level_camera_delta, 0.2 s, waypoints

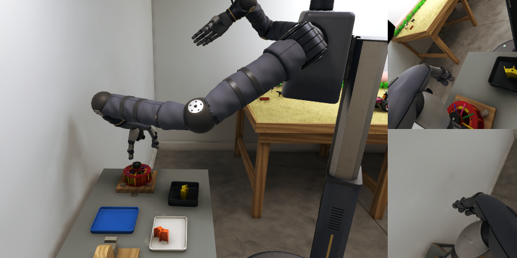R 28 109 1318, -72 47 -51, -36 38 85, 96, tips 15 -12 123, 21 106 124, 4 106 125, -13 107 122, -28 104 102. L -166 464 961, 9 100 1, -68 7 -73, 88, tips 15 5 124, 24 -98 125, 6 -98 125, -10 -40 66, -22 -39 59. Camera 1468, 1 37 93, 100 -2 0

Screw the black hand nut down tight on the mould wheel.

R500500500500500500500 L512490487505455493499t501499500i500500500m500500500r500500500l500500500
